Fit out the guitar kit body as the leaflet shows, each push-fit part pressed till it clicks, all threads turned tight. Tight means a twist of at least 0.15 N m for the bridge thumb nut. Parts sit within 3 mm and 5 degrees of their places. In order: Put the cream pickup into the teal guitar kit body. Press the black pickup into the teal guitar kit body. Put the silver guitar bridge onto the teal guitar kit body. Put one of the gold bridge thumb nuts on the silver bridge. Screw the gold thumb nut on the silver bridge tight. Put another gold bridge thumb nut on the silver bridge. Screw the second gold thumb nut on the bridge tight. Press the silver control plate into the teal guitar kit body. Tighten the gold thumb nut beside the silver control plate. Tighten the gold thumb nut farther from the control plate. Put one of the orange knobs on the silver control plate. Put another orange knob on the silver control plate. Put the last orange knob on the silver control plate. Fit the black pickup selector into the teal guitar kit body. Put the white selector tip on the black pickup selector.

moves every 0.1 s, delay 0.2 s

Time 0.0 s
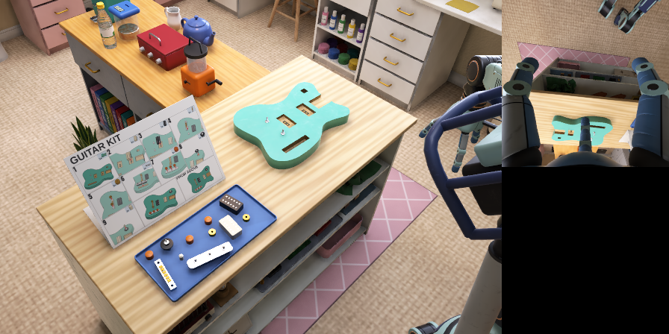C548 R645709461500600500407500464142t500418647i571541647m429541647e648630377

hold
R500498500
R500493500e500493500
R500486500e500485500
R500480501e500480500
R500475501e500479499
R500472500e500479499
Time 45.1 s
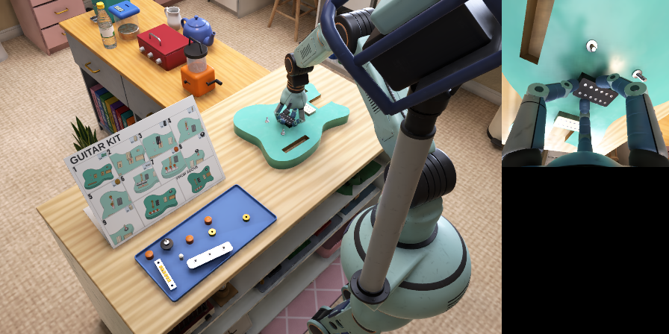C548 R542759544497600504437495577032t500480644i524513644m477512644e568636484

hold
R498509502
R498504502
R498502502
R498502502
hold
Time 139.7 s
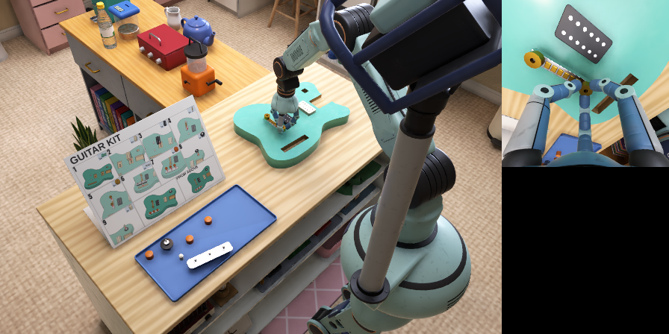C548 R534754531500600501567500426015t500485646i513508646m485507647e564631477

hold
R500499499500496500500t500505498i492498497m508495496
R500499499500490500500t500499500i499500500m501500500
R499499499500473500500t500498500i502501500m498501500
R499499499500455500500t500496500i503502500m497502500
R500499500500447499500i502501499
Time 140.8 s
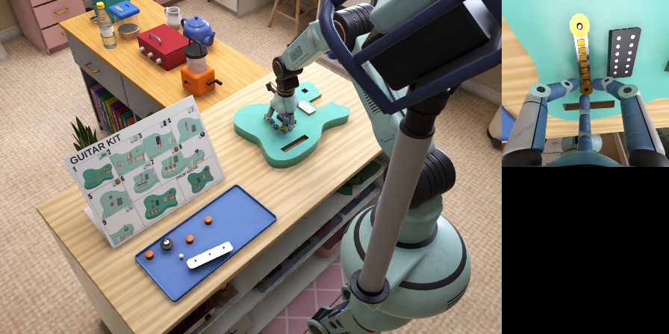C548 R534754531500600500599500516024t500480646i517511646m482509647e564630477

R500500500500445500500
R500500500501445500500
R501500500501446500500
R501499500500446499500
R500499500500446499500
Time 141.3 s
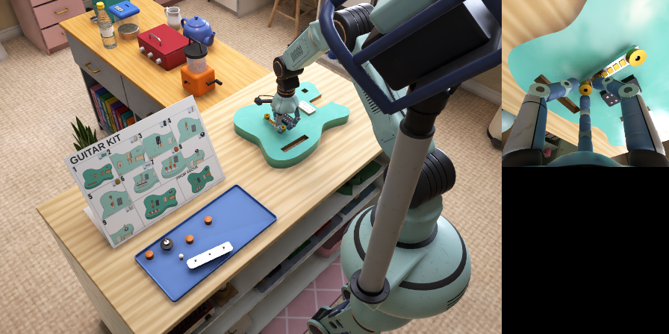C548 R534754531500600500536500593026t500479646i518511647m481510647e564630477

R500500500500445500500
R500500500500444500500
R500500501500445499500
R500500501500446499500
R500500500500445500500
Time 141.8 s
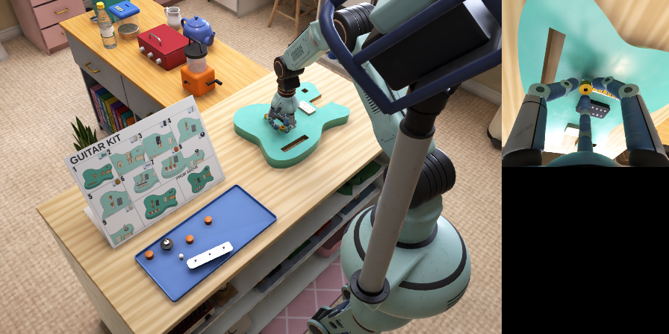C548 R534754531499600500439499579026t500479646i518511647m481510647e564630477

R500500500500445500500
R500500500501445500500
R500500500501445500500
R500500500500445499500
R500500501500445499500
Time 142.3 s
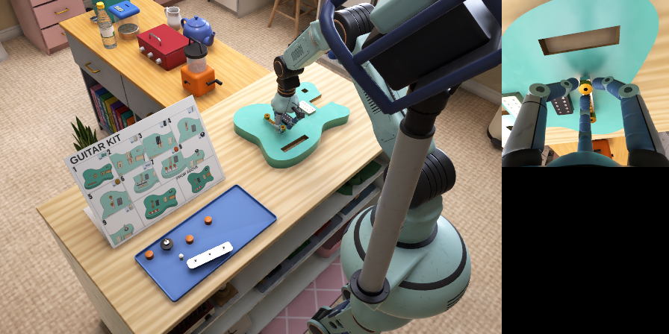C548 R534754531499600500401499489026t500479646i518511647m481510647e564630477

R499500501501445500500
R499501500501445500500
R500501499500445499500
R500501500500446499500
R500501500500450500500
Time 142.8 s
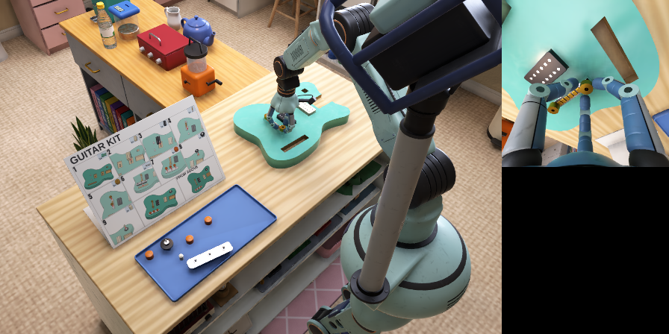C548 R534754531499600501458500409026t500479646i518511647m481510647e564630477

R500501500500468500500
hold
hold
hold
R500500500500500500500t500504501i496497500m506498500
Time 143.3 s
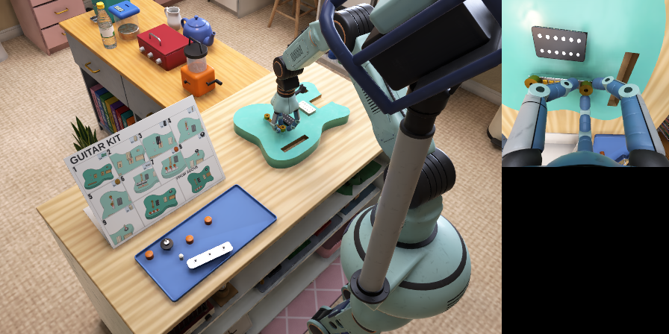C548 R534754531500600500526500403026t500479646i518511647m481510647e564631478

hold
Rt500505500i496497500m506497499
Rt500502499i498499499m502498499
Rt500505497i494497497m506496497
Rt500509495i489494494m511494494
Rt500513494i486492492m515491492
hold
Rm513491492
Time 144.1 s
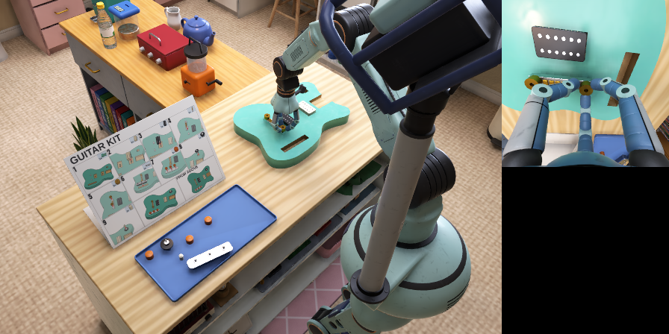C548 R534754531500600500526500403019t500482647i515509646m486509647e564631478

Ri487492493
hold
Ri487491493
hold
hold
Rm513491493
hold
hold
hold
Ri487491493
hold
hold
Rm512491493
hold
hold
hold
Ri488491493
hold
hold
hold
hold
Rm512491493
hold
hold
hold
hold
hold
hold
Rm512490493
Ri488491493
hold
Rm512491493
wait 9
R500500500500512500500
R500500500500534500500
R500499501500550500500i486493493m514492492
R500499501500555501500t500509496i486495493
R501499501500556501500
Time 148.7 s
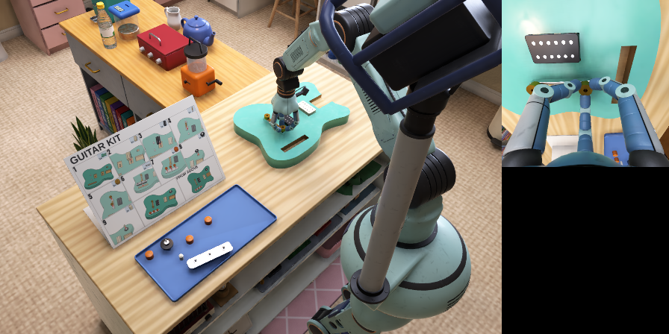C548 R534754531500600500503500400016t500484646i515506646m486508647e564631477

R501499500499555500500i485494493
R500499500499555500500m513490492
R500499500500555500500
R501499500500556501500i485495492m510487492
R501499500500556501500
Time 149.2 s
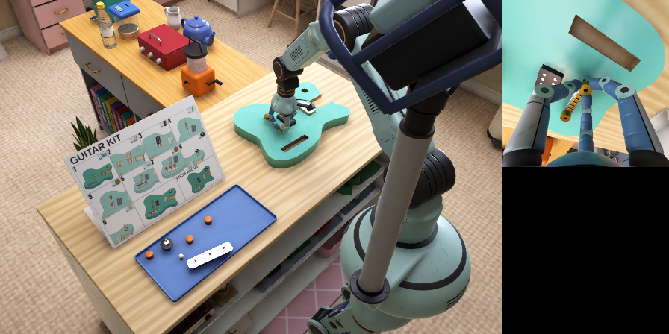C548 R534754531500600500416500446016t500484646i515507646m488511646e564631478

R501499500500555500500
R501499500500555500500t500510495m509487493
R501499500499555500500
R501499500499555501500
R501499499500556501500
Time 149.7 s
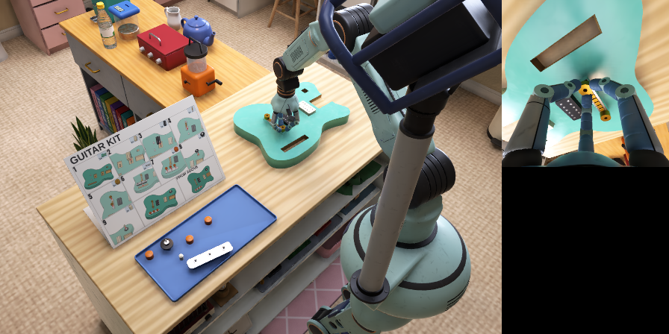C548 R534754531500600501411500545015t500484646i514507646m488510646e564630477

R501499499500555500500
R500499499500556500500i487494493m509487493
R500499499500556500500
R500499499500555501500
R501499499500555501500
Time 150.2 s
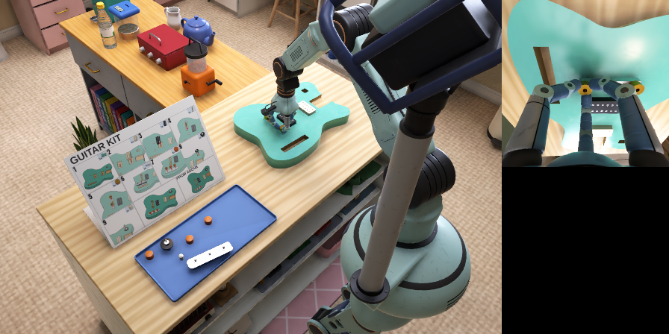C548 R534754531500600501494499600016t500484646i515506646m487509646e564631477

R501499499499556501500
R500499499499556500500
R500499499500555500500i487497494
R500499499500555500500
R499499499500555501500
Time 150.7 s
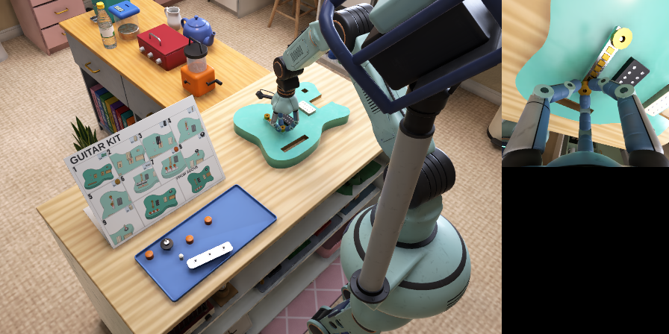C548 R534754531500600500583500556015t500484646i514506645m485508646e564631478

R499499499500556501500
R499499499500555501500
R499499499499555500500
R500499501500543500500
R500500501500521500500i485493492m512492493
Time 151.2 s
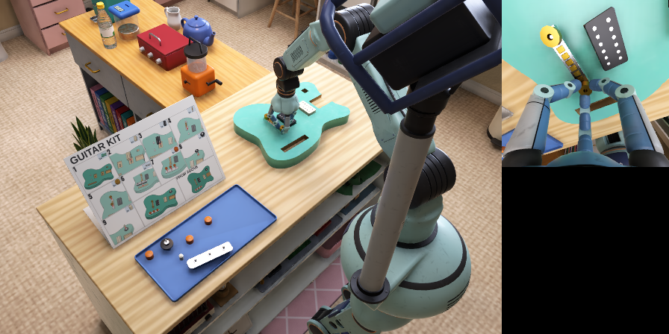C548 R534754531500600500590501457016t500484646i515508646m486507646e564631477

Ri487491493m513493493
Ri489490493m514494493
R500499500500500500500
R500499500500499500500t500505498i494495497m507497497
R499499500500496500500t500501500i500501500m500499500
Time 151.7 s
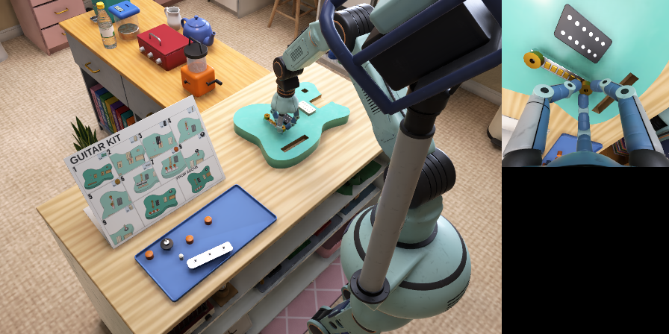C548 R534754531500600500567500426016t500485646i513509646m485505646e564631478

R499499500500483500500t500498500i502501500m498501500
R500500499500463500500t500496500i503502500m497502500
R500500499500450500500
R500499500500446500500t500498500
R500499500500446500500
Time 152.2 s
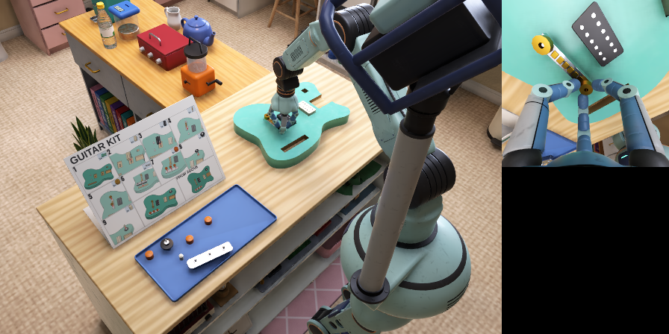C548 R534754531500600500590500457022t500482646i516512646m482506646e564631477

R501499500501446500500i501499500m500502500
R501499499501446500500t500499500m500503500
R500500499500445499500i501499500
R500500500500445499500i501499500m500502500
R500500501500445500500t500499500
